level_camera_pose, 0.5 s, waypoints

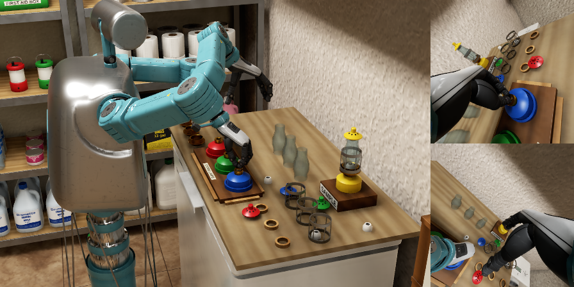R 81 611 1556, 0 100 0, 97 0 26, 96, tips 15 -12 123, 21 106 124, 4 106 125. L 53 840 1585, 3 100 3, -92 1 39, 1, tips 16 -39 124, 21 -55 125, 4 -56 126. Base. Camera 957, -1 44 90, 100 2 0
R520653639500600500597500526096t500500500i500500500m500500500 L513710646503600503408501539001t500500500i500500500m500500500 B500500500

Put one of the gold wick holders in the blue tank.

L513711646503600503408501539000t500493498i499504498m500504498
